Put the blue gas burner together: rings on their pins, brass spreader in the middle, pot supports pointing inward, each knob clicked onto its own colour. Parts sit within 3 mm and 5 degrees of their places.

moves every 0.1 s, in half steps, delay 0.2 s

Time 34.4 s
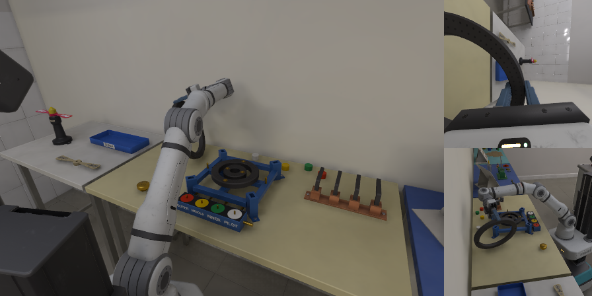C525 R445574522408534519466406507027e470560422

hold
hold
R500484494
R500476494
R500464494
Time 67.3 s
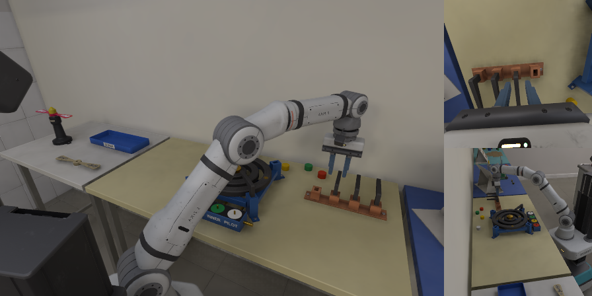C525 R591612426500600500413500550030e508558385

R499502501
hold
hold
hold
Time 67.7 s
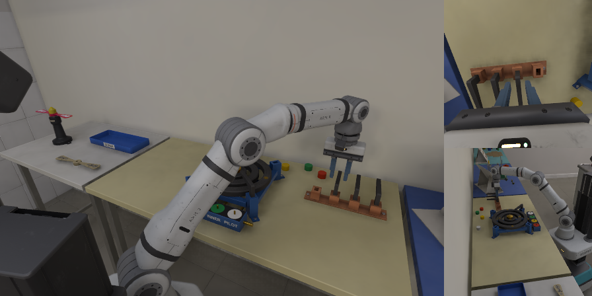C525 R591613426500600501413500550030e508558385

R500506500
R500514500499500501500
R500526500499498501500
R500536500
R500538500
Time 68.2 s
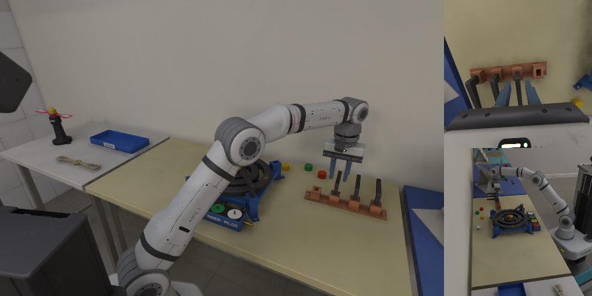C525 R591615426500600500413500550030e508558385

R500536500499500499470
R500526500
R500516500
hold
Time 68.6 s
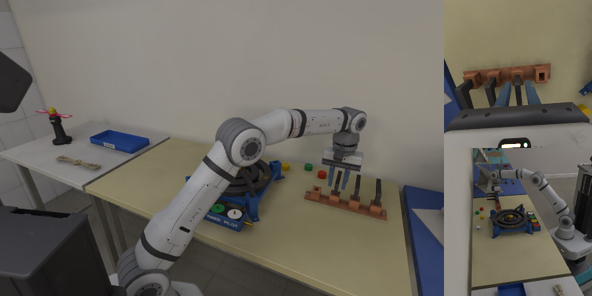C525 R591624426500600499413500549025e508558385

hold
hold
R500486500
R500466500
